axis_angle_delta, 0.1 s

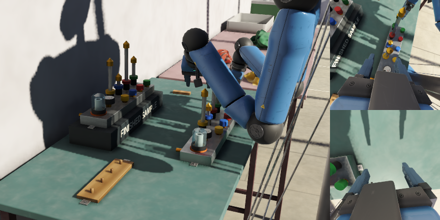R 333 -450 63, 14 0 -99, 3 -100 0, 94. L 374 -35 234, 9 -65 -76, -99 -14 0, 59. Base. Camera 11 1322 655, 31 -88 -35, -94 -34 3

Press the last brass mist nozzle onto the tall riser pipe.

right position: 0.0 0.0 0.0
left position: 0.8 2.1 0.8; rotation: 0.55 0.18 0.81 1.2; gripper: 9.4
base: 0.0 0.0 0.0
